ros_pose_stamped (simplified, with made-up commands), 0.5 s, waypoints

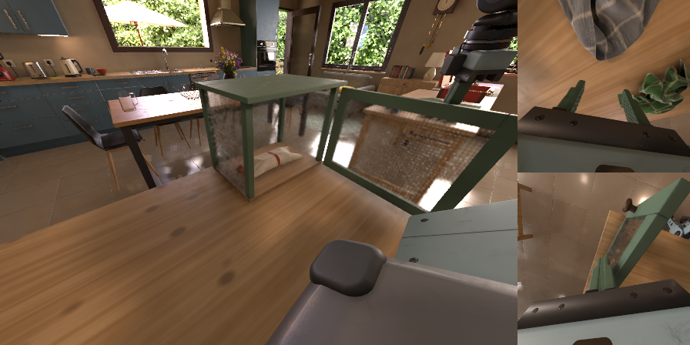R 192 -684 1100, -2 -12 -99, -43 90 -10, 0. L 517 371 938, 12 -15 -98, 77 64 -1, 66. Base. Head -45 35. Camera 210 -62 1215, 58 -58 -57, -71 -71 0
right_pose: {position: {x: 0.1915, y: -0.6840, z: 1.1002}, orientation: {x: 0.220, y: -0.974, z: 0.058, w: 0.023}}
right_gripper: {position: 0.0000}
left_pose: {position: {x: 0.5174, y: 0.3714, z: 0.9378}, orientation: {x: 0.420, y: 0.902, z: -0.044, w: 0.086}}
left_gripper: {position: 0.0660}
base: {forward: 0.0000, left: 0.0000, turn_left: 0.000}
head: {pan: -0.785, tilt: 0.612}

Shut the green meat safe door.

right_pose: {position: {x: 0.2737, y: -0.5364, z: 1.0995}, orientation: {x: 0.219, y: -0.971, z: -0.040, w: -0.082}}
right_gripper: {position: 0.0016}
left_pose: {position: {x: 0.5175, y: 0.3711, z: 0.9378}, orientation: {x: 0.420, y: 0.902, z: -0.044, w: 0.086}}
base: {forward: -0.0001, left: -0.0001, turn_left: 0.000}
